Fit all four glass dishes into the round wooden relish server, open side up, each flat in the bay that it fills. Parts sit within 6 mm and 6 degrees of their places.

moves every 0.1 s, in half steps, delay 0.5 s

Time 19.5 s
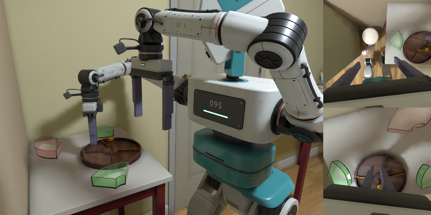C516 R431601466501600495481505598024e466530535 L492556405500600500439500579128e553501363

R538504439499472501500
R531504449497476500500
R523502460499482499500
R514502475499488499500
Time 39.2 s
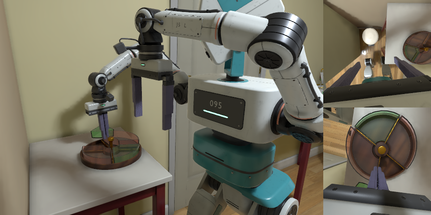C516 R435608492505600503418505443003e481507536 L492556405500600500439500579128e553501363

hold
hold
hold
hold
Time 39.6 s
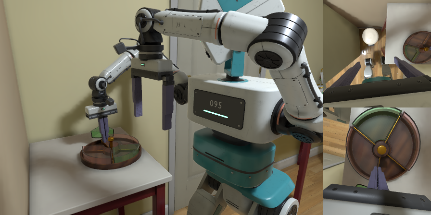C516 R435611492504600503418505443003e480508535 L492556405500600500439500579128e553501363

hold
hold
hold
R500498500
R500488500
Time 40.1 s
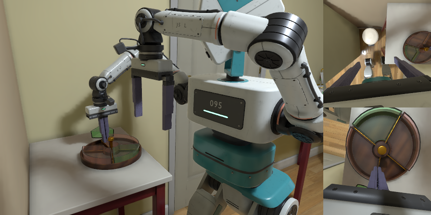C516 R435611492504600503418505443003e480508536 L492556405500600500439500579128e553501363

R499476501
R496462504500494500500
R493456510500488500500
R487464518500478500500
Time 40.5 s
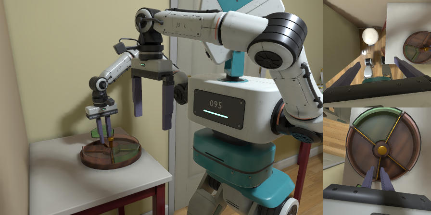C516 R435611492504600503418505443024e480508536 L492556405500600500439500579128e553501363

R484480527500470500500
R481492532500466500500
R480498534500464500500
R480502534500462500500
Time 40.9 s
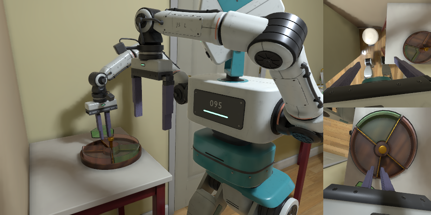C516 R435605493504600503420505440024e482507536 L492556405500600500439500579128e553501363

R480504534500462500500
R479504532500462500500
R479504532501462501500
R480504534501462501500
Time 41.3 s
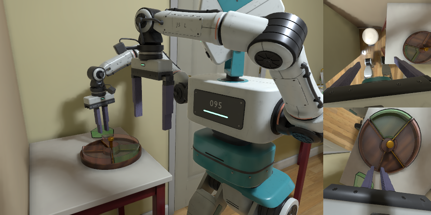C516 R431601499503600504435505424024e484508540 L492556405500600500439500579128e553501363

R480504534500462500500
R481504532500462500500
R480504531500464500500
R482502527501470501500
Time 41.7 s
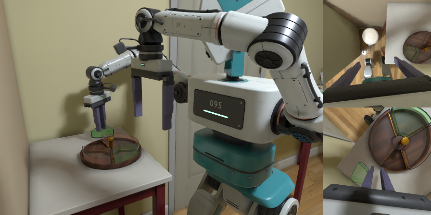C516 R427602505503600504457505410024e485513544 L492556405500600500439500579128e553501363

R487502521501474501500
R491502514500484500500
R496502507500492500500
hold
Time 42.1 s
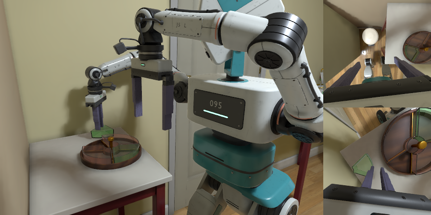C516 R423603513501600504487505401024e485517547 L492556405500600500439500579128e553501363

hold
hold
R499514501
R499528501
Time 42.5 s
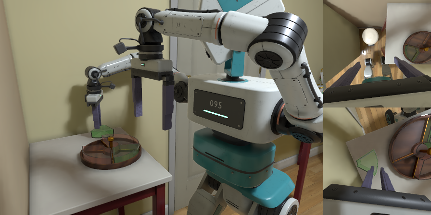C516 R420603517500600504503504400024e485520549 L492556405500600500439500579128e553501363

R501538501
R500538500
R500528500
R500518500
hold
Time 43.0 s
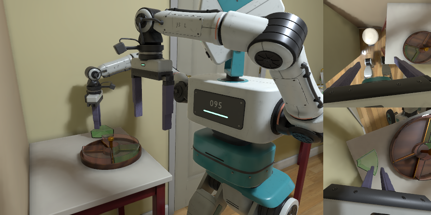C516 R420604517499600505504505400024e485520549 L492556405500600500439500579128e553501363

R500504500
R500500500501500499476
R500500500
R500500500500500500500
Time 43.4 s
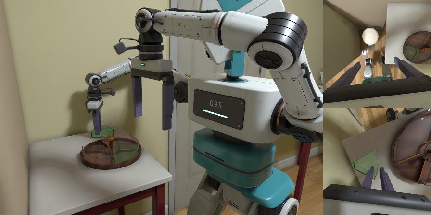C516 R420612517500600505504505400024e483523549 L492556405500600500439500579128e553501363

hold
hold
hold
R500498500
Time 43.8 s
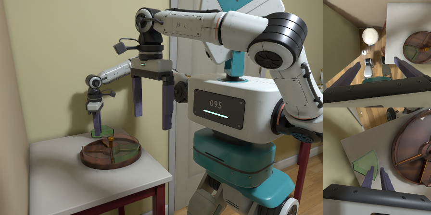C516 R420613517500600505504505400024e483523549 L492556405500600500439500579128e553501363

R500484500500502500500
R500466497500506500500
R500442494500516500500
R500426489500526500500
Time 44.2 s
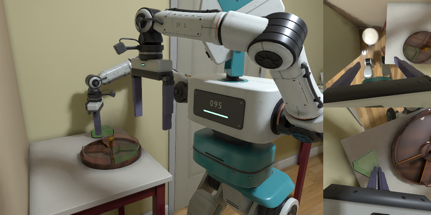C516 R420613517500600505504505400005e483523549 L492556405500600500439500579128e553501363

R500418489500532500500
R501424487501536499500
R500446486501536499500
R500470486500536500500
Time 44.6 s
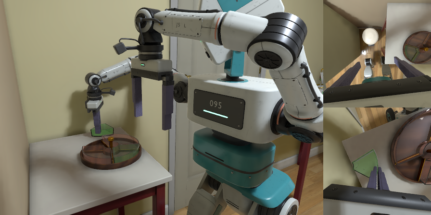C516 R420609517500600505502505400005e483522549 L492556405500600500439500579128e553501363

R500486486500536500500
R501494484500536500500
R500500486501536501500
R501502487501536501500
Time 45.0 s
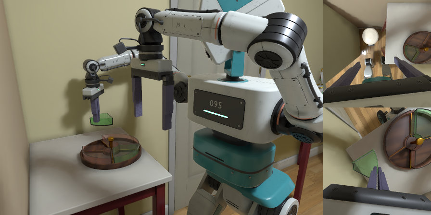C516 R420593515501600505479505402005e485515546 L492556405500600500439500579128e553501363

R501500487500536500500
R500500486500536500500
R500500486500536500500
R503500486500536500500
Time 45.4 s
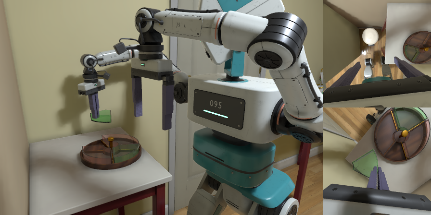C516 R420589511503600504453505412005e485511542 L492556405500600500439500579128e553501363

R501500484500536500500
R501502484500536500500
R500500486500536500500
R501500487499536499500
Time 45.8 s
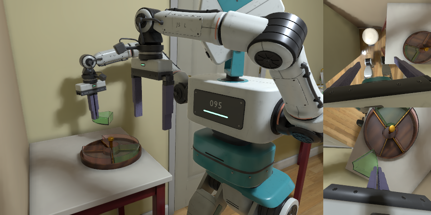C516 R420589509503600504431505428005e484508539 L492556405500600500439500579128e553501363

R501500487499536499500
R500502486500536500500
R500502486500536500500
R501500484500536500500
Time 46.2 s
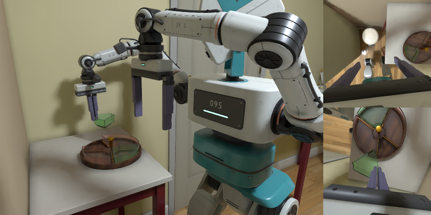C516 R420590505504600503414505450005e483506536 L492556405500600500439500579128e553501363

R500500486500536500500
R500502486501536499500e496498493
R501502487500536500500e494506503
R500500486500536500500e497502500
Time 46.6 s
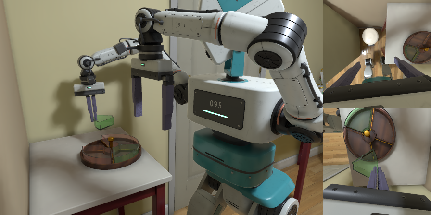C516 R420590502505600501403505475005e483503533 L492556405500600500439500579128e553501363

R501500484499536499500
R500500486499536499500e497498494
R500500486500536500500e499504501
R500500486500536500500e499500499
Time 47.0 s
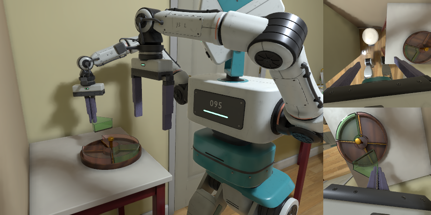C516 R421590499505600500400505503005e482502530 L492556405500600500439500579128e553501363

R501500487500532500500e500494492
R500500489500528500500
R500500492500520500500
R500500497500512500500
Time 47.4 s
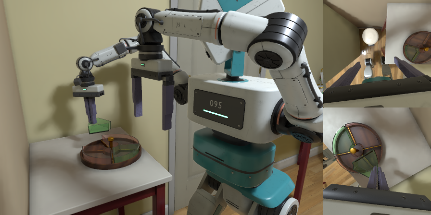C516 R421591496505600498405506530005e481501529 L492556405500600500439500579128e553501363

R501500499
hold
hold
hold
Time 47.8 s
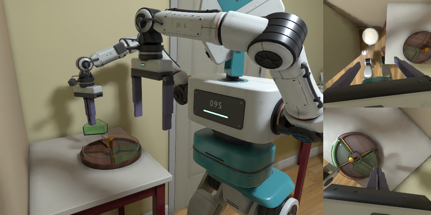C516 R421591493504600497415505552005e481501528 L492556405500600500439500579128e553501363

R500512500
R500526500500502500500
R501542501
R500552500
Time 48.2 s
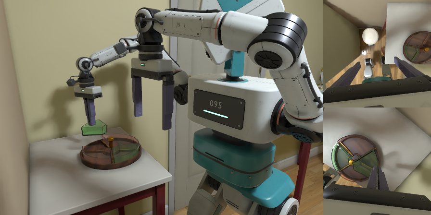C516 R421591493504600497418505557005e481500527 L492556405500600500439500579128e553501363

R500558500
R500556500
R500544500
R500532500
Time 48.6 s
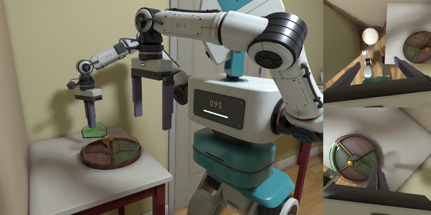C516 R421595493504600497418505557005e481501527 L492556405500600500439500579128e553501363

R501520499
R501512499
hold
hold
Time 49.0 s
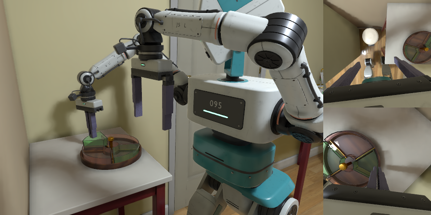C516 R421607493504600498418505557005e477504526 L492556405500600500439500579128e553501363

R500500500500500500519
hold
hold
hold
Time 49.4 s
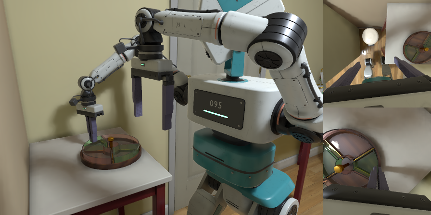C516 R421611493504600497418505557005e475506526 L492556405500600500439500579128e553501363

hold
hold
hold
R500492500
R500480500
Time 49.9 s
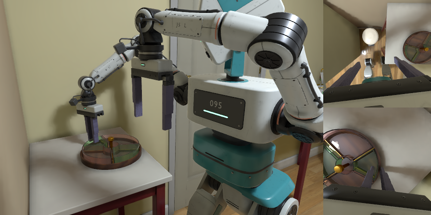C516 R421611493504600497418505557024e475506526 L492556405500600500439500579128e553501363

R500464500
R501448499501500499540
R506434492501500499540
R513426482500500500540
R521424473500500500540e530474499
R527426468500500500540e528476497
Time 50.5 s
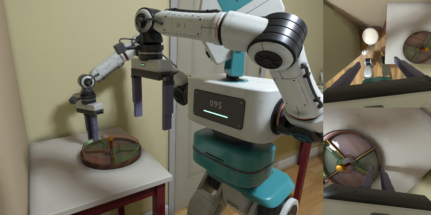C516 R421608493504600497418505557024e476505526 L492556405500600500439500579128e553501363

R528432463500500500523e523486503
R527442465e516492504
R521460473e507496504
R514474483e503500503
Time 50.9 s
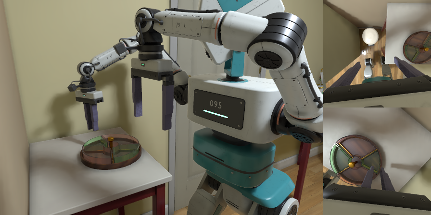C516 R423594490504600497418505557036e481500526 L492556405500600500439500579128e553501363

R507488490
hold
hold
hold
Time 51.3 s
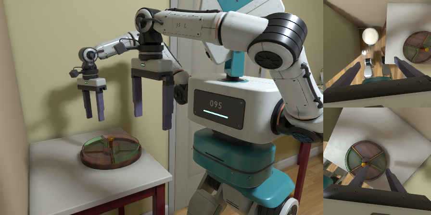C516 R429580482503600498418504557070e486496526 L492556405500600500439500579128e553501363

hold
hold
hold
hold
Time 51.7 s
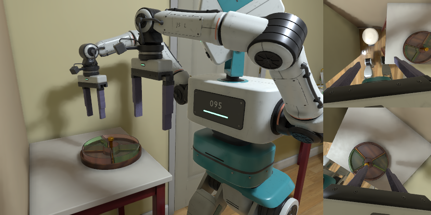C516 R430577481504600498418504557070e487496526 L492556405500600500439500579128e553501363

hold
hold
hold
hold
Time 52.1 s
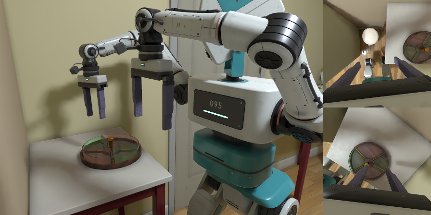C516 R430578481504600498418505557070e487496526 L492556405500600500439500579128e553501363

hold
hold
